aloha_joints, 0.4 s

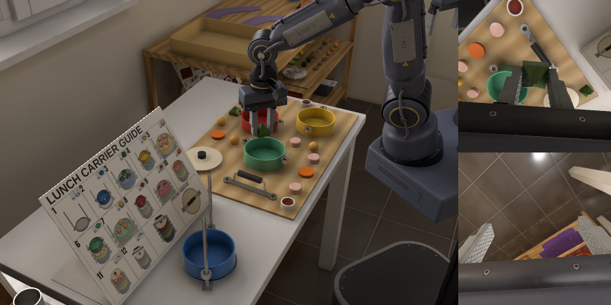R joints -12 9 -20 102 -18 67 0, 403 -306 278, 0 0 -100, 0 100 0, 110. L joints 40 0 -15 108 -13 57 -61, 230 512 228, 0 -1 -100, 20 98 -1, 32. Torso joints 505. Base. Camera -680 1099 918, 72 -39 -58, -48 -88 -1
[0.707, -0.006, -0.258, 1.884, -0.230, 0.989, -1.062, 0.29, -0.210, 0.166, -0.342, 1.787, -0.316, 1.173, -0.006, 1.00, 0.505, 0.000, 0.000, 0.000]

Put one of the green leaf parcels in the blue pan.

[0.869, 0.078, -0.410, 1.684, -0.077, 1.052, -1.369, 0.24, -0.210, 0.166, -0.341, 1.787, -0.317, 1.173, -0.005, 1.00, 0.505, 0.000, 0.000, 0.000]
